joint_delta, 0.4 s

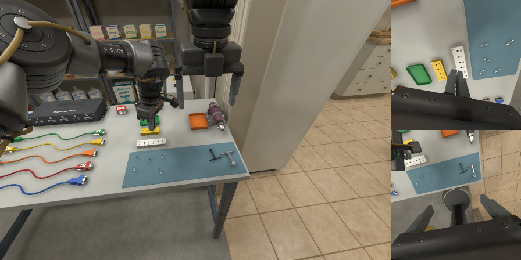R joints 139 11 -102 96 -84 47 173, 450 -84 294, 0 0 -100, 0 -100 0, 110. L joints 117 -5 -131 68 -66 35 45, 624 92 87, 6 13 -99, -91 42 0, 4. Torso joints 646. Camera 134 -12 487, 74 -10 -66, -14 -99 0

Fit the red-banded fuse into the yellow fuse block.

R499500500500501499501500 L477409432442462417423496
